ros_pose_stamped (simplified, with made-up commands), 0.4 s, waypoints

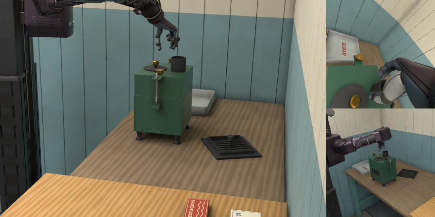R 495 -110 336, 1 1 -100, 85 53 2, 40, tips 13 13 104, 20 65 105, 5 66 105, -8 34 56, -18 33 50. Base. Camera 516 -1966 683, -1 95 -30, 100 2 3
pose: {position: {x: 0.4951, y: -0.1103, z: 0.3360}, orientation: {x: 0.486, y: 0.874, z: 0.007, w: 0.005}}
gripper: {position: 0.0402}
thumb: {thumb_x: 0.0129, thumb_y: 0.0127, thumb_z: 0.1043}
index: {index_x: 0.0199, index_y: 0.0653, index_z: 0.1049}
middle: {middle_x: 0.0054, middle_y: 0.0657, middle_z: 0.1052}
ring: {ring_x: -0.0085, ring_y: 0.0337, ring_z: 0.0555}
little: {little_x: -0.0178, little_y: 0.0333, little_z: 0.0497}
base: {forward: 0.0000, left: 0.0000, turn_left: 0.000}

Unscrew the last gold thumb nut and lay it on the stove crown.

pose: {position: {x: 0.5196, y: -0.0002, z: 0.3082}, orientation: {x: 0.667, y: 0.745, z: -0.001, w: 0.000}}
gripper: {position: 0.0404}
thumb: {thumb_x: 0.0128, thumb_y: 0.0129, thumb_z: 0.1043}
middle: {middle_x: 0.0054, middle_y: 0.0656, middle_z: 0.1052}
ring: {ring_x: -0.0085, ring_y: 0.0336, ring_z: 0.0555}
little: {little_x: -0.0182, little_y: 0.0337, little_z: 0.0489}
base: {forward: -0.0001, left: 0.0000, turn_left: 0.000}
